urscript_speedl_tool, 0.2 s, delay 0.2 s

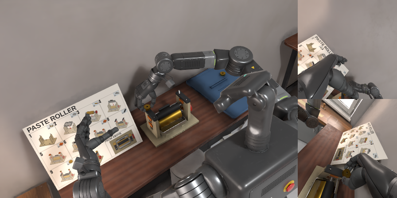R -103 836 819, 1 100 0, -93 1 -35, 23, tips 14 27 124, 21 65 125, 4 66 125, -13 60 122, -28 62 110. L -233 641 568, 52 -6 85, 86 3 -52, 96, tips 15 12 123, 21 -106 124, 4 -106 125, -13 -107 122, -28 -104 102. Base. Camera 1002, -8 69 72, 99 11 0

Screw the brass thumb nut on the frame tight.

speedl(in_tool([0.003, 0.002, 0.005, 0.03, -0.01, 1.67]), a=5) # right
rq_move(234) # right
set_thumb([-0.001, 0.005, 0.001]) # right
set_index([0.003, -0.007, -0.001]) # right
set_middle([0.004, -0.005, 0.000]) # right
set_ring([0.000, 0.000, 0.000]) # right
set_little([0.000, 0.000, 0.000]) # right
speedl(in_tool([0.000, 0.000, 0.000, 0.00, 0.00, 0.00]), a=5) # left
rq_move(0) # left
set_thumb([0.000, 0.000, 0.000]) # left
set_index([0.000, 0.000, 0.000]) # left
set_middle([0.000, 0.000, 0.000]) # left
set_ring([0.000, 0.000, 0.000]) # left
set_little([0.000, 0.000, 0.000]) # left
set_base([0.000, 0.000, 0.00])
